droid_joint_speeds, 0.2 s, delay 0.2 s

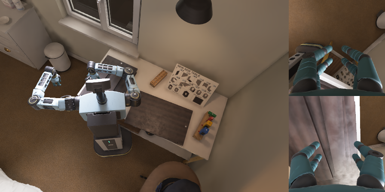R joints 74 -1 -77 86 -106 100 -143, 389 103 884, -3 4 -100, 69 73 1, 83, tips 19 -50 131, 19 50 131, -19 50 131, -19 -50 131. L joints 27 78 -34 100 -103 86 22, 420 450 815, -1 4 -100, 100 8 -1, 21, tips 19 19 131, 19 -19 131, -19 -19 131, -19 20 131. Torso joints 633. Base. Camera -475 -136 2448, 39 -12 -91, -11 -99 8

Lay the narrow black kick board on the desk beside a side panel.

[-0.09, -0.02, -0.14, -0.09, -0.08, -0.14, -0.06, 0.25, 0.000, 0.000, 0.000, 0.000, 0.000, 0.000, 0.000, 0.000, 0.000, 0.000, 0.000, 0.000, 0.00, 0.00, 0.00, 0.00, 0.00, 0.00, 0.00, 0.81, 0.000, 0.000, 0.000, 0.000, 0.000, 0.000, 0.000, 0.000, 0.000, 0.000, 0.000, 0.000, 0.000, 0.000, 0.000, 0.00]
